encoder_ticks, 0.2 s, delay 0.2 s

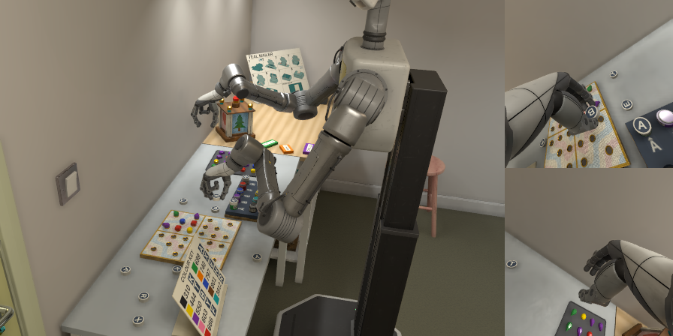R joints 24 37 -24 114 23 -86 40, 639 -281 252, 0 0 -100, 100 0 0, 39, tips 14 23 134, 25 78 135, 7 78 136, -11 44 71. L joints 24 21 -64 111 -5 -90 74, 512 30 117, 0 0 -100, -100 -5 0, 23, tips 15 -30 134, 26 -69 136, 7 -68 135, -11 -47 60. Torso joints 877. Base. Camera 159 1407 990, 14 -87 -47, -98 -19 4
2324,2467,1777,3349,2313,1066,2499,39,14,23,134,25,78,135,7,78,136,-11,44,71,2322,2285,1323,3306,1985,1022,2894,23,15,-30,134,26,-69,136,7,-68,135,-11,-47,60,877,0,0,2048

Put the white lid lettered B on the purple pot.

2324,2467,1777,3349,2313,1067,2499,39,14,23,134,25,78,135,7,79,136,-11,44,71,2335,2172,1256,3261,1945,969,2921,8,15,-48,129,24,-59,132,6,-60,132,-11,-47,60,877,0,0,2048
